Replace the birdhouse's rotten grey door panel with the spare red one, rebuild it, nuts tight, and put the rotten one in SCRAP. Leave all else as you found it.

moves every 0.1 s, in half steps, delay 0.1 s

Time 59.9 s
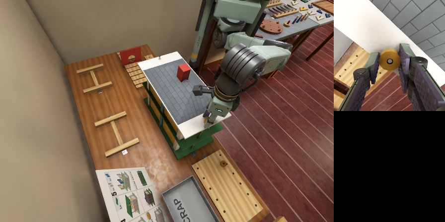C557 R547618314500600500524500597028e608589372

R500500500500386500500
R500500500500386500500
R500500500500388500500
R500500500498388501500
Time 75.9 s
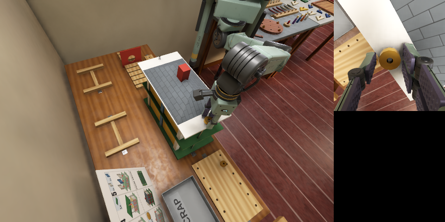C557 R547617314500600500524500597038e608591371

R498500501500612500500
R500500500500610500500e501496502
R500500500500612500500
R500500500500612500500
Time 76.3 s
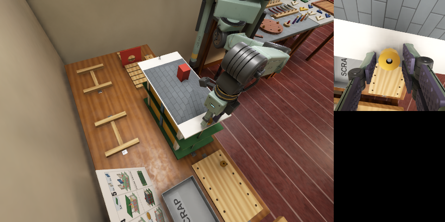C557 R547617314500600500588500547038e608592371

R500500500500612500500
R500500500500608500500
R500500500500602500486
R500502500500568500500
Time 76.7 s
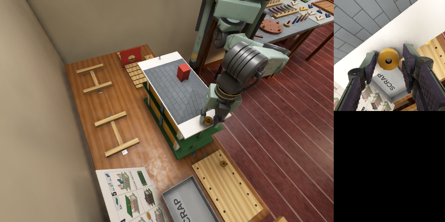C557 R547617314500600500597500476038e607593370

R500500500500526500500
hold
hold
R502500499499452498500
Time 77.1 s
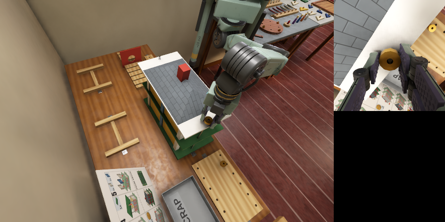C557 R547617314500600500590500456028e607594370

R504500498499406498494
R504500498500390500500
R504500498500390500500
R503500501500388500500
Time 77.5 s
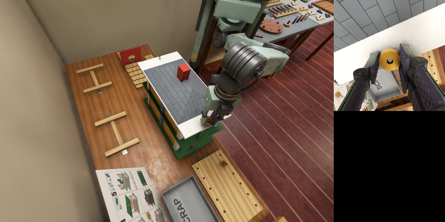C557 R547617314500600500598500519028e607593370

R503498501500388500500
R503498501500386500500
R503498501500388500500
R503498501500388500500
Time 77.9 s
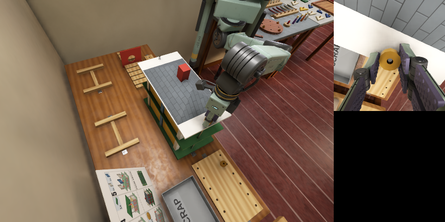C557 R547617314500600500551500586028e608590371

R503498501500388500500
R500498500500386500500
R500498500500388500500
R500498500500388500500
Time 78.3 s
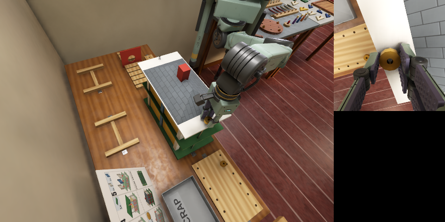C557 R547617314500600500461500592028e608587373

R500498500500388500500
R500498500500392500500
R500498500500392500500
R500498500500390500500
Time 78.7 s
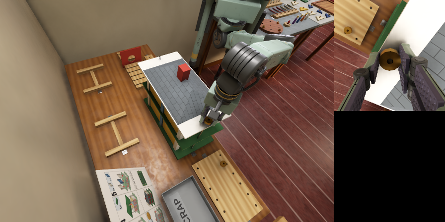C557 R547617314500600500410500543028e608585374

R499498498500388500500
R499498498500388500500
R499498498498390501500e500490504
R501498497497388499500e501498502
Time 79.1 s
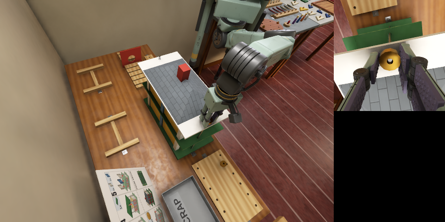C557 R547617314500600501408500461028e608582376

R501498497499390498500
R501498497500388500500e497500499
R501500497498390501500
R501500497498388501500
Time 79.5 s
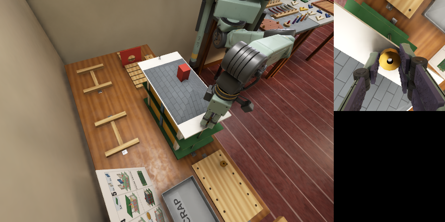C557 R547617314500600500476500403028e608581376

R501500497499394498500e496490506
R502498499500436500500
R502496499500476500500
hold
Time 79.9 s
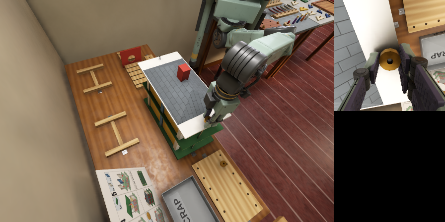C557 R547617314500600500527500404028e607579377

hold
R502498499
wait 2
R502492499500504500500
R502482499500510500500
R501468497499516498500
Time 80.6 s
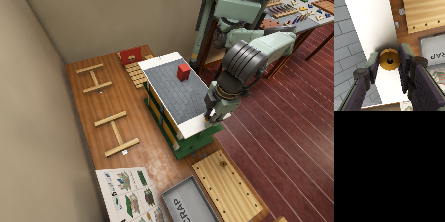C557 R547616314500600500526500403028e607579377

R505460496499522498500
R512468488500528500500
R524480476500530500500
R534494463500532500500
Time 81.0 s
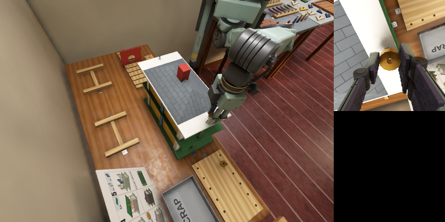C557 R549608312500600500507500400028e603578377

R541506455500534500500
R543514454500534500500
R540522458500536500500
R537530461497538499500
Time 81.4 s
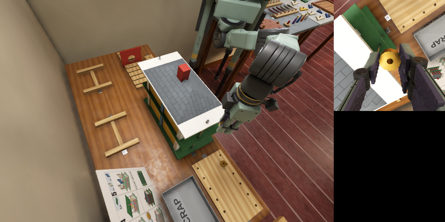C557 R558610302500600501482501402028e600582374

R532538468497536499500
R529546476500534500500
R525556478500536500500
R520564482500536500500
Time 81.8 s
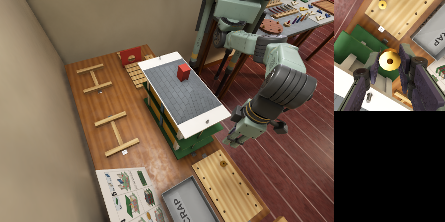C557 R565619296500600500455500411028e604588372

R518566485500536500500
R518568487500536500500
R520574486498536501500
R518582487498536501500
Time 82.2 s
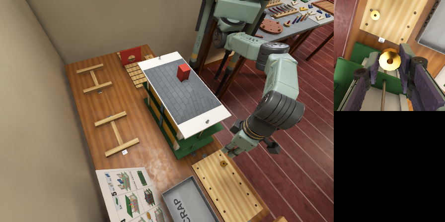C557 R569634292500600500433500426028e610595370

R517592488500534500500
R515598489500528500500
R511604491500524500500
R506600495500516500500
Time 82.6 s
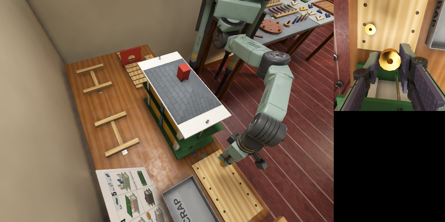C557 R572652290500600500418500443028e615603369

R505600496500508500500
R502598499
R500590500
R500566500
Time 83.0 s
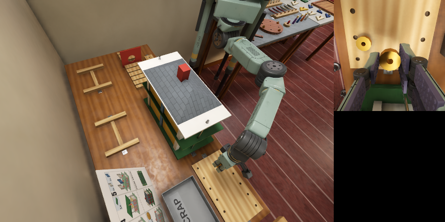C557 R573677289500600501414501449028e618616367

R500546500
R500530500
R500518500
R500514500
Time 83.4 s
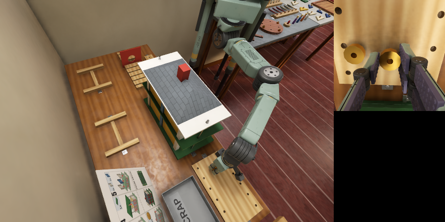C557 R573686289500600500414500449028e619619367

R500514500
hold
R500502500500502500516
hold
